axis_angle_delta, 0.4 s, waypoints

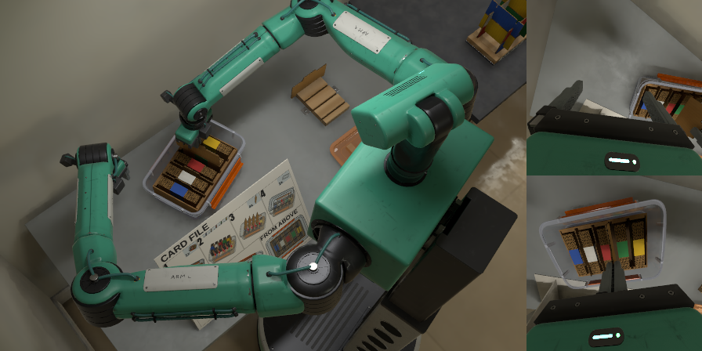R 584 16 171, 0 1 -100, 14 -99 -1, 2. L 647 275 201, 0 0 -100, 14 -99 0, 110. Base. Camera -10 584 1749, 22 -35 -91, -80 -60 3

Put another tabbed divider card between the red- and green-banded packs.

right position: -0.1 0.2 -3.0; rotation: -0.82 -0.06 -0.57 1.0; gripper: 0.0
left position: 0.0 0.1 0.0
base: 0.0 0.0 0.0
